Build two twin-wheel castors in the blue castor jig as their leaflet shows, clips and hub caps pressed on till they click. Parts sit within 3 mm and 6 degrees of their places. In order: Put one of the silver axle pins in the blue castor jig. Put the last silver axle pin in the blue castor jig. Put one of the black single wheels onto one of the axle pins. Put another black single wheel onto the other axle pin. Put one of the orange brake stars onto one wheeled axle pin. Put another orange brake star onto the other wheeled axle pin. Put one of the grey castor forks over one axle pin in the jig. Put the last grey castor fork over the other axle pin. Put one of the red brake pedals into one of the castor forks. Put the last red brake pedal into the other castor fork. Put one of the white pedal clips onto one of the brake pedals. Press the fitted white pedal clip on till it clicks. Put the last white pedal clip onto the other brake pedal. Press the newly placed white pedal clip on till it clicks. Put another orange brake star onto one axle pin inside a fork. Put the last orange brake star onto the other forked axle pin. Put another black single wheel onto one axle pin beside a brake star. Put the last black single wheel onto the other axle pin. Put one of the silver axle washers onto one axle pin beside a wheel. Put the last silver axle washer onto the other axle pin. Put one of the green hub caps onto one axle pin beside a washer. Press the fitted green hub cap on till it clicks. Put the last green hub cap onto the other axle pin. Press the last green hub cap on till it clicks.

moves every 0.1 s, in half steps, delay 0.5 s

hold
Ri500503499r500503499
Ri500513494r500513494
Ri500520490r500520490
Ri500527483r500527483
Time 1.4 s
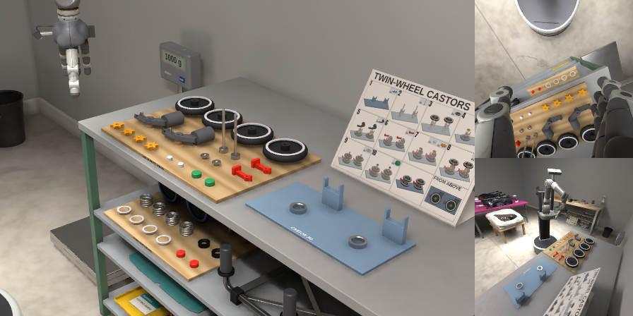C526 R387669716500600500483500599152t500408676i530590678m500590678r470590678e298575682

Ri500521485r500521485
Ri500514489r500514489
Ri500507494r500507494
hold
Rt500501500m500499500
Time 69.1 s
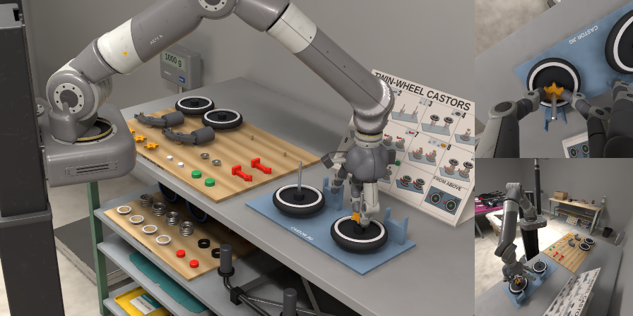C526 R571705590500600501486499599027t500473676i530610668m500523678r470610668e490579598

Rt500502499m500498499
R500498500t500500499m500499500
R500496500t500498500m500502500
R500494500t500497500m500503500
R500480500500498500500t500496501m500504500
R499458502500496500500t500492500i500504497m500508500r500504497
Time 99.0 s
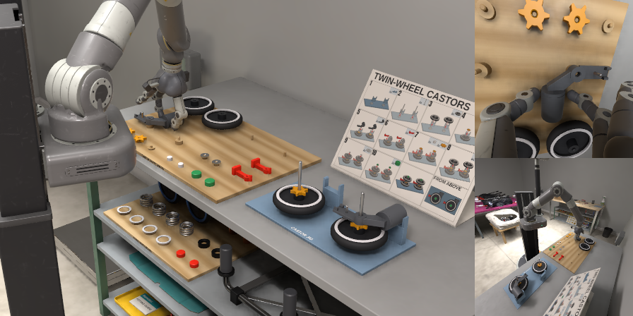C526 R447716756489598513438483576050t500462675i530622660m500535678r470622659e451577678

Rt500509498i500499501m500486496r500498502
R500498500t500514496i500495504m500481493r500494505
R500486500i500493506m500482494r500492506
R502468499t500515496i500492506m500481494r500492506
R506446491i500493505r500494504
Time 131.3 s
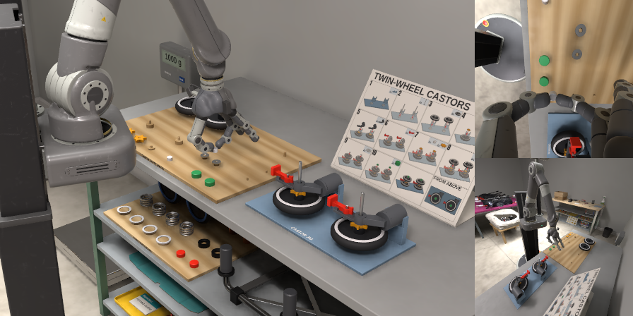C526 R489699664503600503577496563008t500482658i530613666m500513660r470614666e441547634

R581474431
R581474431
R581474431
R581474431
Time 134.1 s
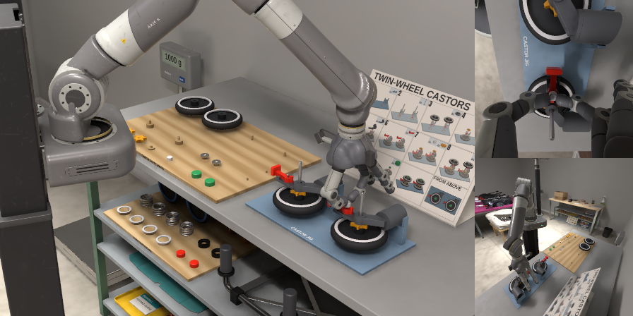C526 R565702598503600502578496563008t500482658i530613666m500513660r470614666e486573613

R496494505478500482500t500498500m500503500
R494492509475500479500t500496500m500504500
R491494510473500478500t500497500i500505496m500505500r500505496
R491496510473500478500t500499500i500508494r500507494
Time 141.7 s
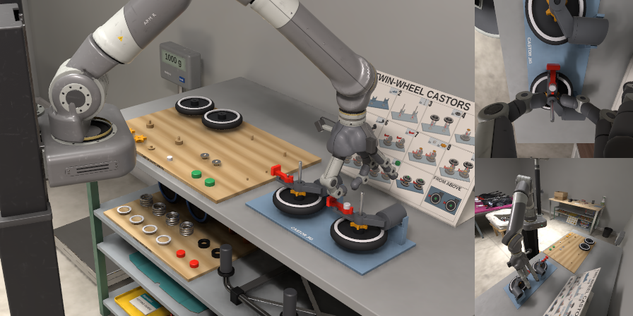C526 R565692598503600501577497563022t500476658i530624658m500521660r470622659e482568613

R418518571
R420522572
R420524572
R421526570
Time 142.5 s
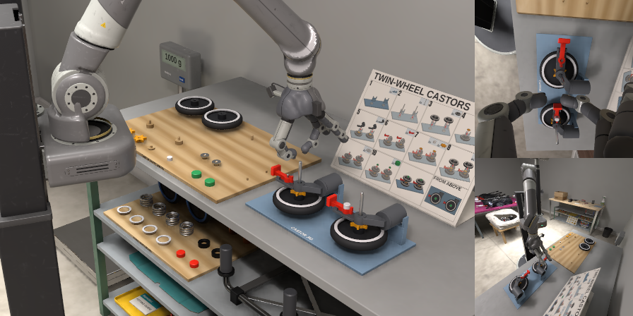C526 R536683624503600502577496563022t500476658i530624657m500521660r470624657e457551622

R421526570
R421526570
R421526570e477500533
R420526572502500501500
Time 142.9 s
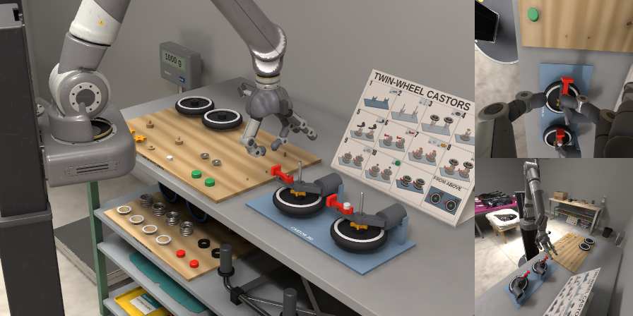C526 R521688638503600502578496563022t500476658i530624657m500521660r470624657e450548626

R420526572
R421526570
R421526570
R419526569
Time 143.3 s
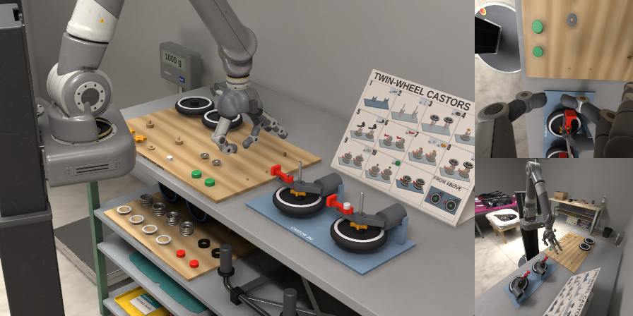C526 R501695656503600502578497563022t500476658i530624657m500521660r470624657e444547631

R421526570
R421528570
R423532568
R429538564
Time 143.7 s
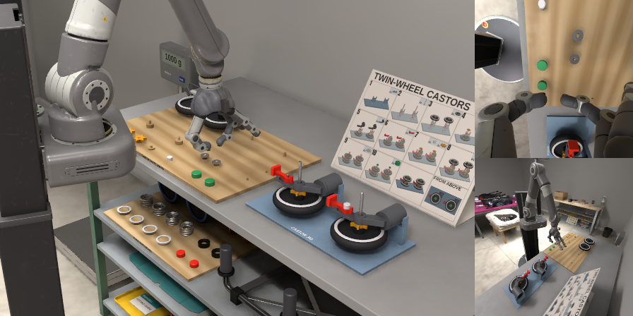C526 R483701672503600502578496563022t500476658i530624657m500521660r470624657e440548639

R445540549
R467538528
R486528513
R497512503
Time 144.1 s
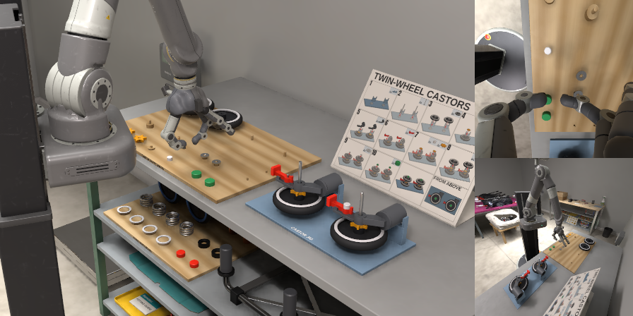C526 R466707687503600502578496563022t500476658i530624657m500521660r470624657e435550650

hold
hold
hold
R500512500
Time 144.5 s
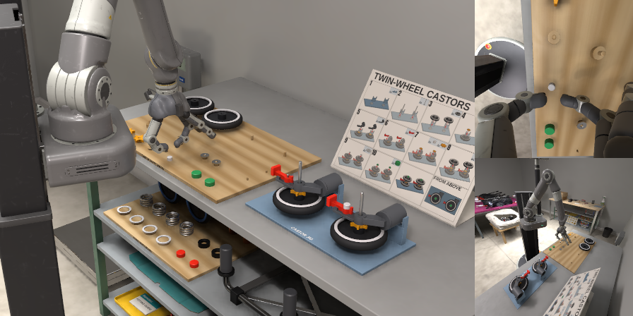C526 R454715698503600502578496563022t500476658i530624657m500521660r470624657e432556662

R501522498
R501522498
R500516500
R500508500
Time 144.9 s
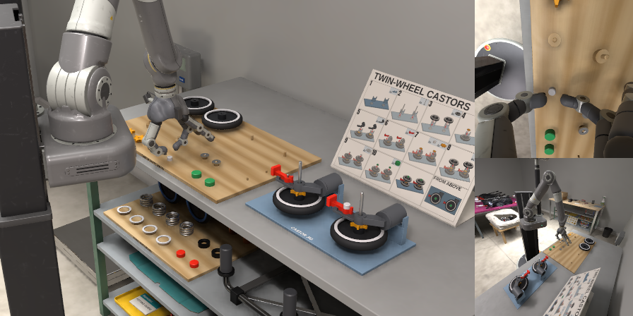C526 R453717698503600502578496563022t500476658i530624657m500521660r470624657e432557663

hold
hold
Rt500505500m500496500
Rm500495500
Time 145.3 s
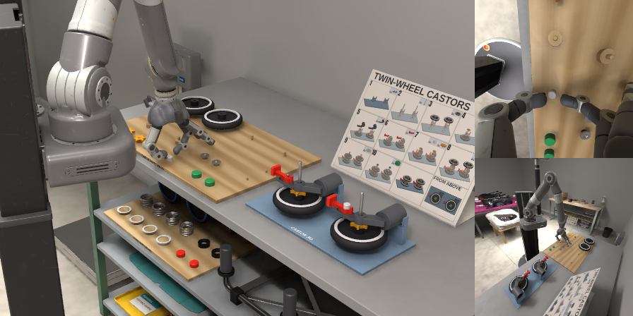C526 R453720698503600502578496563022t500476658i530624657m500521660r470624657e434559666

Rt500505500m500495500
Rt500504500m500495500
Rt500503500m500495500
Rt500503500m500495500
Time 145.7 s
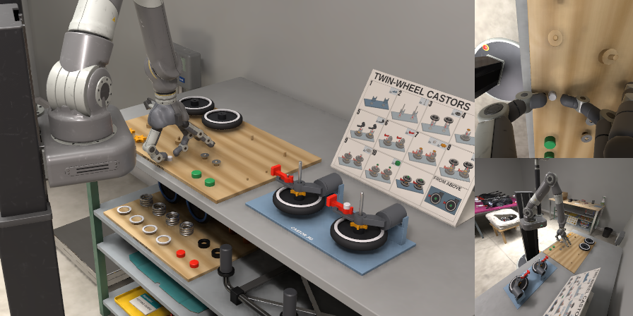C526 R453722698503600502578496563022t500476658i530624657m500521660r470624657e434560667

Rt500504500m500495500
Rt500500499i500498501m500497498r500498501
R500500500t500501498i500495504r500494505
R500488500i500493506m500497497r500493506
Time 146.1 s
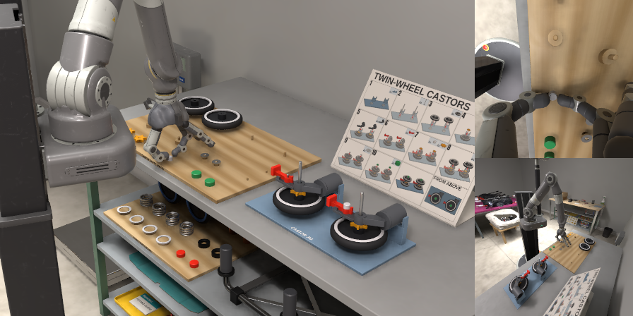C526 R453722698503600502578496563010t500482658i530624657m500515660r470624657e434560667

R505470497i500494505
R519450484i500493506r500493505
R537440471i500494504r500494505
R558444456
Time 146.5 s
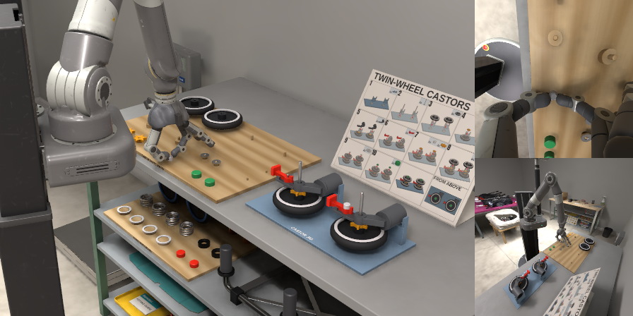C526 R453722698503600502578496563008t500482659i530623658m500514661r470623658e434560667

R573454445
R581466439i500499501r500501499
R584474436
R584480436
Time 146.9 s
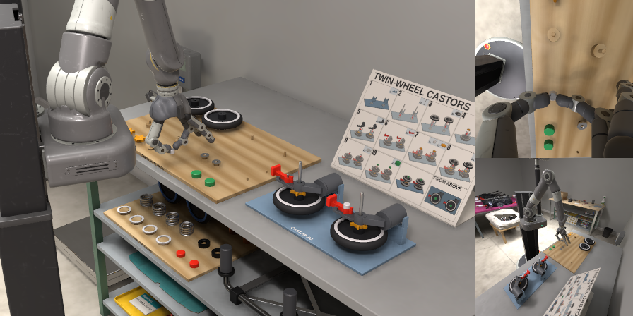C526 R456714696503600503577496563009t500482658i530615665m500513660r470615665e433556661

R586482436i500499501r500499500
R586484436
R586484436r500497502
R584484436i500501499
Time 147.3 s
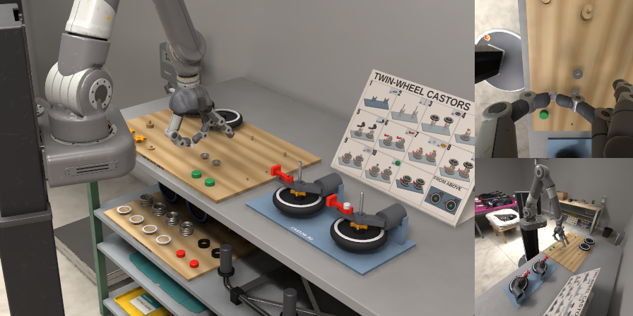C526 R470705686503600503577496563009t500482658i530612667m500513660r470613667e437550647

R584484436
R586484436
R586484436i500499500m500498499
R586484436
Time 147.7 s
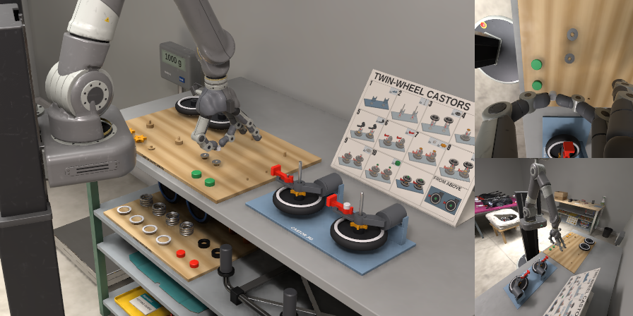C526 R491700669502600503577496563009t500482658i530611668m500513660r470612666e443549638

R584486436
R581494439
R573504445
R552516460e538520498
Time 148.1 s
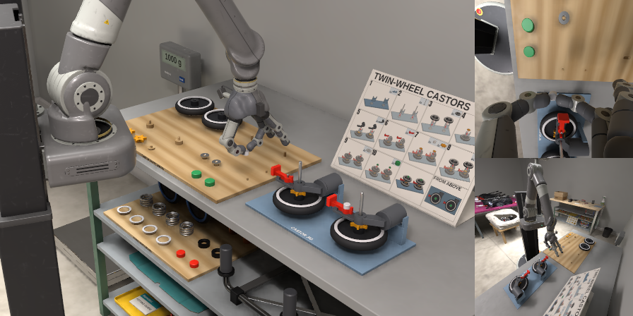C526 R507697657502600503577496563009t500482658i530612667m500513660r470611668e450550632

R531524479e528518503
R512516493e515510504
hold
R498500499
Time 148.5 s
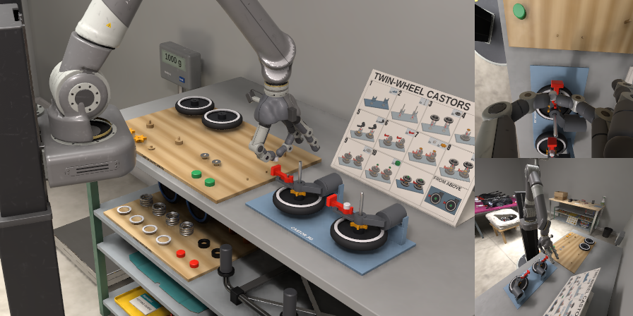C526 R528695641502600503578497563009t500482658i530610668m500514660r470611668e459553628

hold
hold
hold
R500508500
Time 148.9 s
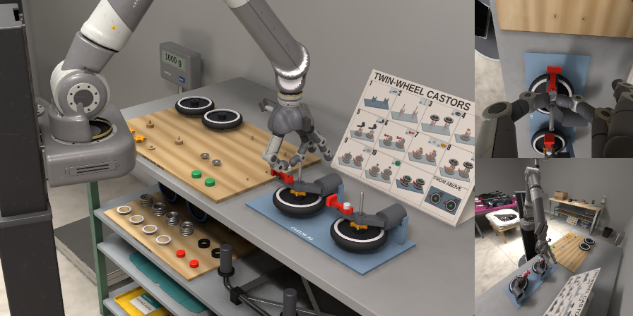C526 R534698637502600502577497563009t500482658i530610668m500514660r470611668e465556627

R500518500
R500520500
R500518500
hold
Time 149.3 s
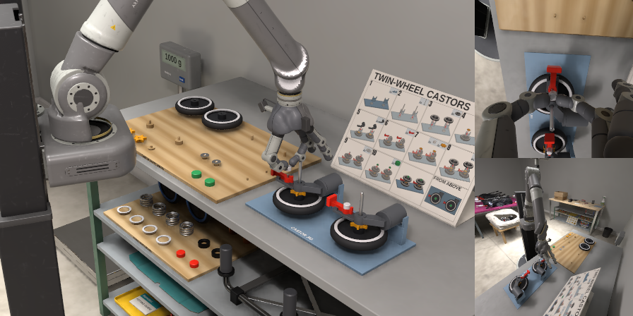C526 R534698637503600502578496563009t500482658i530610668m500514660r470611668e465556627

R500504500
hold
hold
hold
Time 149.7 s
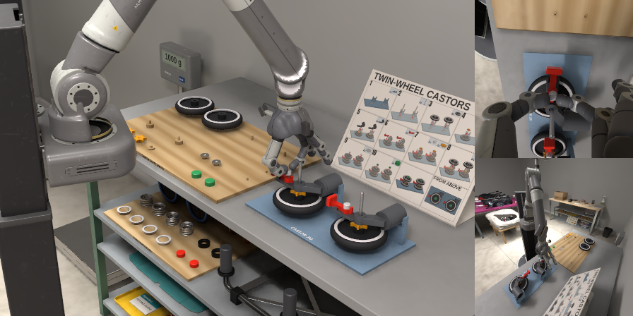C526 R534702637503600502578496563009t500482658i530610668m500514660r470611668e467558628

hold
hold
hold
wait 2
R498498499495500496500t500501500m500499500
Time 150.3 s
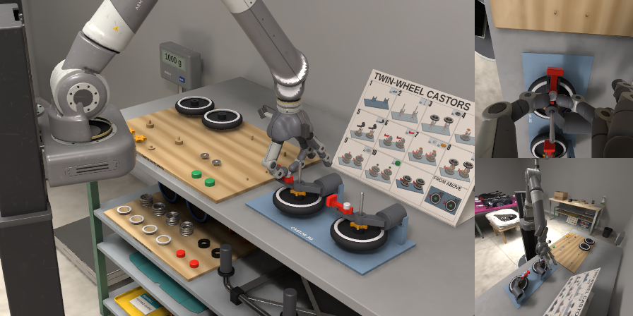C526 R534703637503600502578496563009t500482658i530610668m500514660r470611668e468558628

R498498501489500493500t500499500m500499500
R496496505483500487500t500498500m500502500
R496494505478500482500t500497500m500503500
R494492509475500479500i500505497m500505500r500505497e458494561
R493492511473500478500i500509494r500509493e457500567
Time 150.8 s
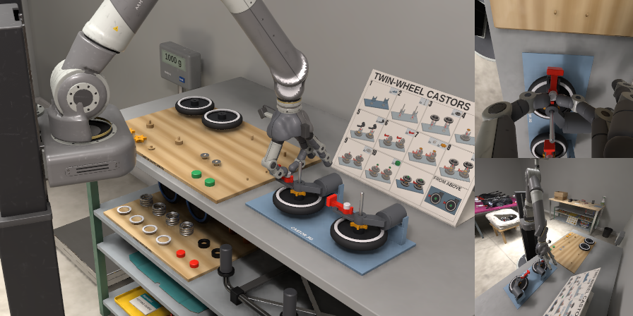C526 R534703637503600502578496563009t500482658i530610668m500514660r470611668e468558628

R493496511473500478500i500511492r500510492e457508575
R493498511475500479500i500508493r500508493e458514580
R496498507483500485500i500505495r500506495e470512556
Ri500503497e489506526
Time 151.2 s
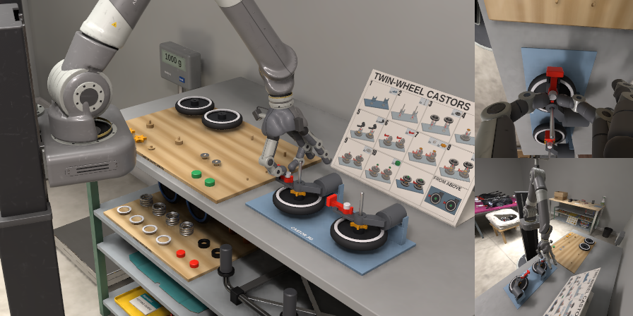C526 R533702637512599491577497563011t500480658i530610668m500515660r470611668e463557636

hold
R501500498498500499500i500502499
hold
R500500500
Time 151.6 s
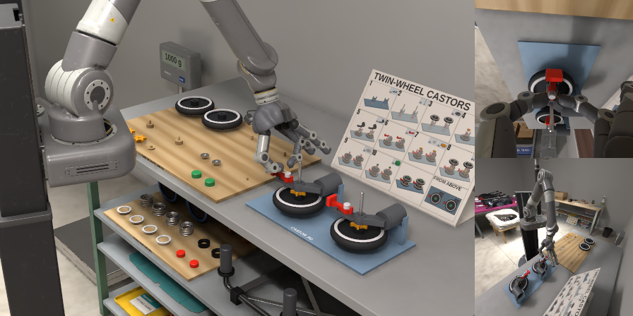C526 R532701639528592472577496564016t500479658i530621659m500518660r470622659e454558651

Rt500504500m500496500
Rt500505500m500495500
Rt500505500m500495500
Rt500504500m500495500
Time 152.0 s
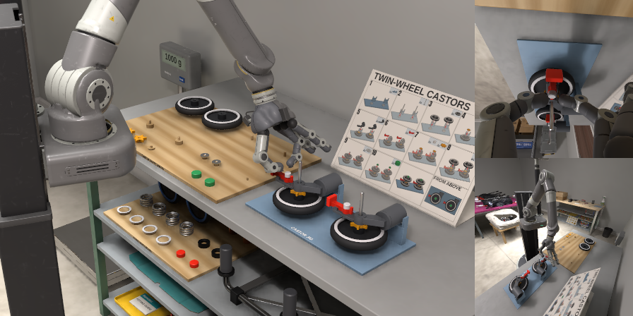C526 R532701639529591470577497564017t500479658i530625656m500518660r470624657e453559654

Rt500503500m500495500
Rt500504500m500495500
Rt500504500m500495500
Rt500504500
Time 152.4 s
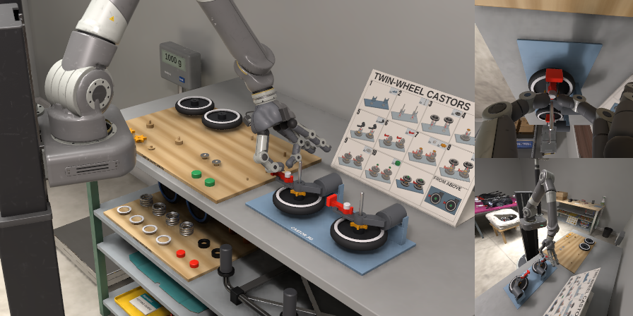C526 R532701639529591469577497564011t500481658i530625657m500516660r470624657e453559655

R500502500t500504500
R503510497t500502499i500498502m500496498r500498502
R506522493i500495504r500493506
R508524492i500494505m500495497r500493506
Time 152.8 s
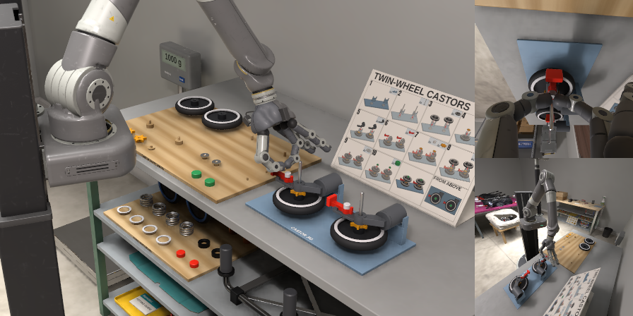C526 R532701639529591469577497564000t500486658i530625657m500509660r470624657e453559655

R507524489t500504498m500492496
R508528486t500512494i500494505m500479487r500495503
R511530484t500519488i500492506m500468476r500494504
R511530484t500520488i500492506m500466475r500492505
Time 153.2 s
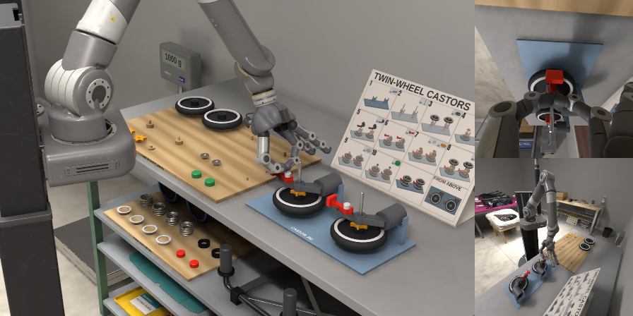C526 R532702639529591469577497564000t500488658i530624658m500508661r470623658e453560655

R510524486t500520490i500492505m500466477r500492505
R505512489t500496506i500509493m500501505r500513490
R502498494t500499505i500514489m500499504
R499496496m500500504r500513490
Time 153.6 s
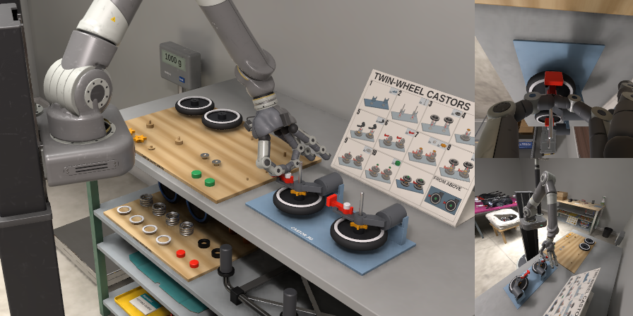C526 R533704639530590470577496564000t500490653i530617664m500507656r470615665e455561657

R501500498
Rt500500501m500498500
R503504497t500509495i500497502m500484490r500496504
Rt500514491i500495504m500477483r500493506
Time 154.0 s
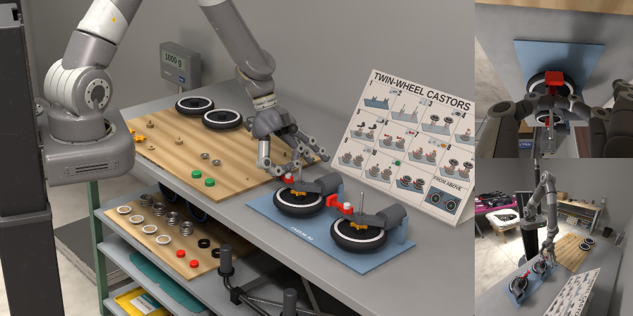C526 R533704639530591470577496564000t500489654i530615665m500507657r470617663e455561656

R501496498t500509494i500497502m500484489r500495504
R496486501502500501500t500497499i500502499m500500497r500501499
R498486499510500509500t500489501i500504496m500512501r500505495
R504492495519500515500t500488502i500504497m500514502r500505495e530482429
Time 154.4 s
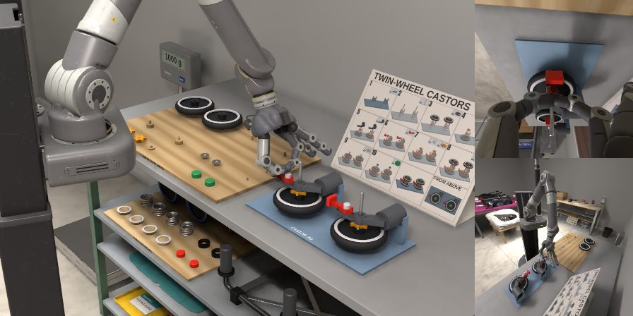C526 R532703639529591470577497564000t500489657i530624658m500507659r470624657e454560656

R509498490523500521500e536488423
R507500489525500521500e539494424
R506502491527500522500e540498428
R506506493529500522500e543506433
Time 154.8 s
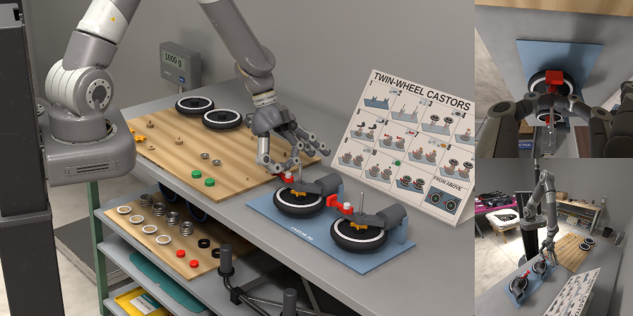C526 R532702639529591471577496564000t500488656i530622659m500508658r470620661e453559655

R505508495524500519500e538510444
R502508499515500512500
R500508500509500506500
hold
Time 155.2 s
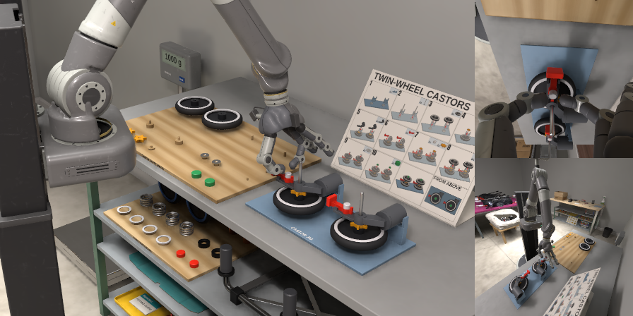C526 R533701637515598487577497563019t500478658i530625657m500520660r470624657e460557640

hold
hold
Rt500506500m500495500
hold
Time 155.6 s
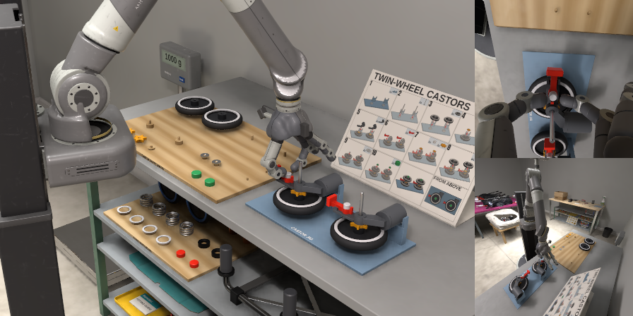C526 R533703637503600501577497563020t500477658i530625657m500521660r470624657e468558629

Rm500495500
Rt500504500m500495500
Rt500499500m500495500
Rm500499500
Rt500501499i500498501m500497498r500499501
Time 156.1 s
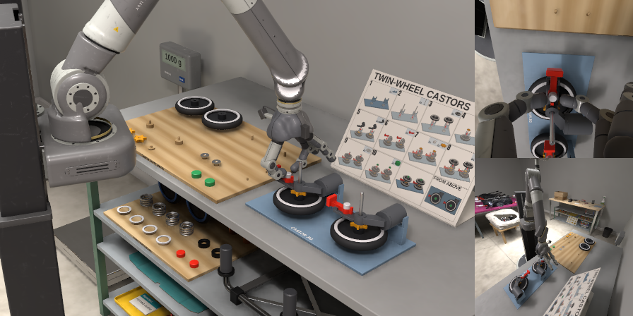C526 R533703637503600502578497563019t500478658i530625657m500520660r470624657e468559628

Ri500495504r500497503
R500498500t500503499i500494505m500497498r500496504
R500494500i500492506r500494505
R500492500i500492506r500493506
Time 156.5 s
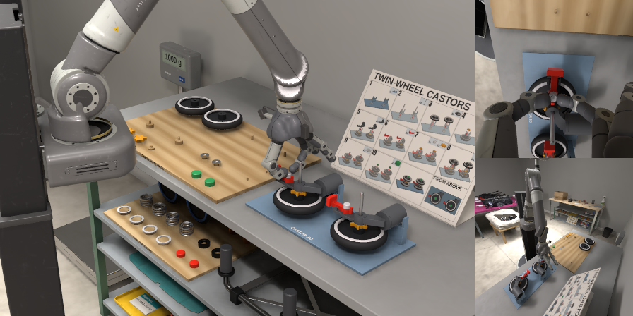C526 R533703637503600502578497563009t500482658i530625657m500515661r470624657e468559628

R498494499i500492506r500492506
Ri500493505r500493505
Rr500492505
hold
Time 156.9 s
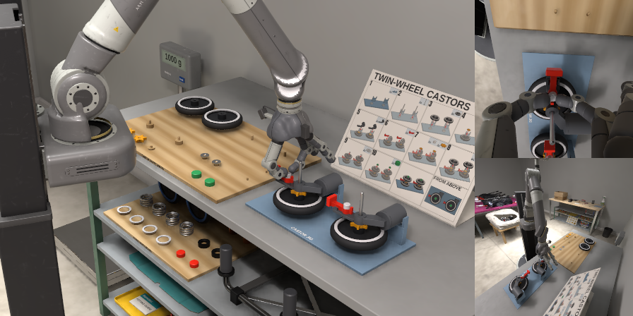C526 R533703637503600502578497563009t500482658i530620660m500513660r470622659e468559628

Rt500502499i500499500m500498499r500498501
R500502500t500501500i500501499m500499500r500503498
Rt500499500i500502499m500501500
R500504500t500497500m500503500r500503498
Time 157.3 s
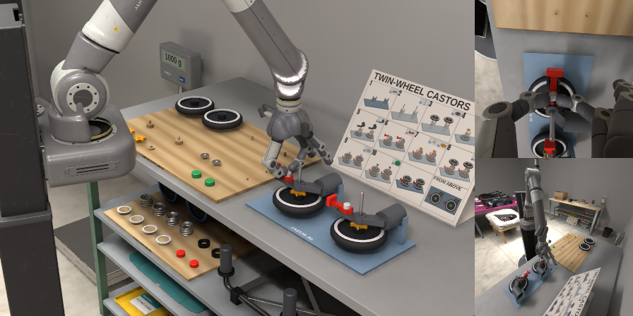C526 R533702637503600502578497563008t500482658i530611668m500513660r470613666e468558627

Rt500496500m500504500
R500500500t500491500i500505497m500510500r500505497
R499494502t500485500i500509493m500516500r500508494
R495478505t500488500i500510492m500514500r500509493
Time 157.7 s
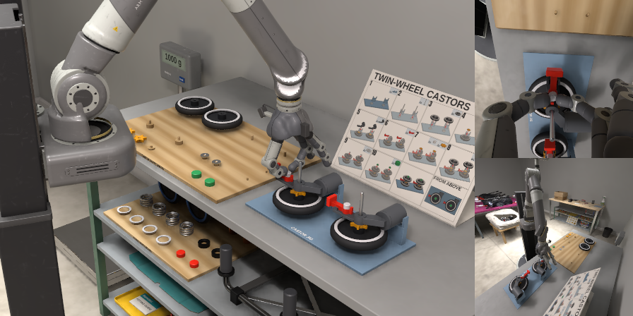C526 R533702637503600502578497563008t500482658i530608669m500513660r470609668e468558627

R484468512i500505496r500507494
R462468531i500509492r500505496
R442476553t500499500
R427492563i500505496r500502499
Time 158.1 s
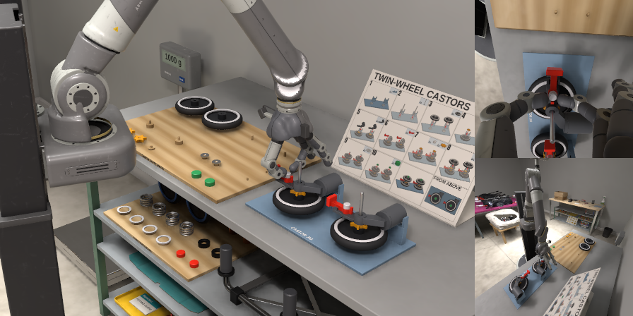C526 R533703637503600502578497563017t500478658i530612667m500518660r470613666e468558628

R421504568502500501500i500505496
R421512570
R421514570i500501499
R419516569i500501499
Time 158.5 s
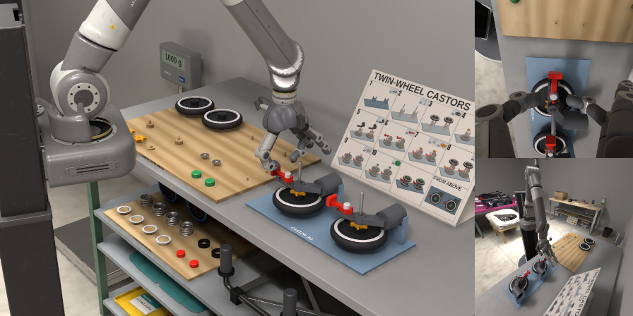C526 R529697640503600502578497563042t500466658i530620662m500532660r470622658e462555628

R420516567
R421516568i500502498
R421514570501500498500
R421514570
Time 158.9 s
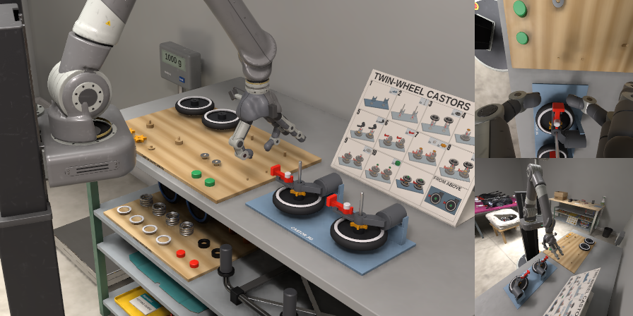C526 R513697655503600503578496563043t500466658i530624658m500532660r470625657e453551632

R419514569
R421516568502498501500
R421516568
R421516568502500501500
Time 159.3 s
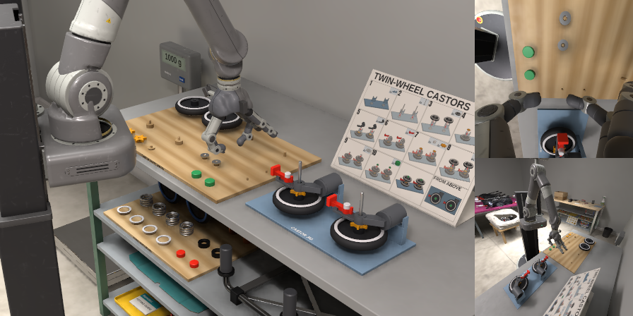C526 R497700668503600502578496563043t500466658i530623658m500532660r470625657e446550639

R421514570
R420514567
R421514568
R421516570502500501500
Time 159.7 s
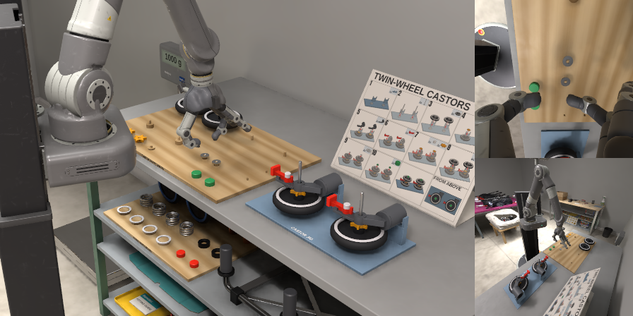C526 R478704686504600503577495563043t500466658i530623659m500532660r470625657e440550647

R421516570
R421516568
R421514568
R424516564
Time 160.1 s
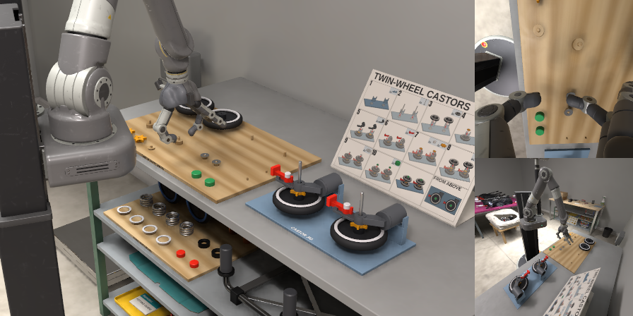C526 R460707701505600503578495563043t500466658i530623659m500532660r470625657e432553656

R435518555502500499500
R454520539
R473518524
R489510509
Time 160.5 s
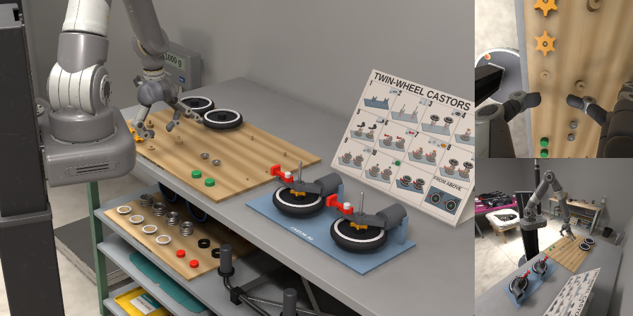C526 R443711717505600503578494563043t500466658i530623659m500532660r470624657e423557666

hold
hold
hold
R502510501
